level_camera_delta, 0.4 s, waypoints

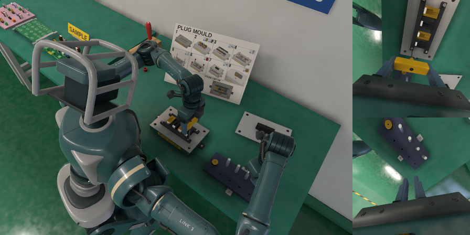R 284 762 341, 0 100 -1, 93 1 36, 16. L 76 789 578, 5 100 -5, 63 1 77, 76. Base. Camera 944, 2 79 61, 100 -2 0

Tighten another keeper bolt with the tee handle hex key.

R501501500500500500500 L501501500500498500490
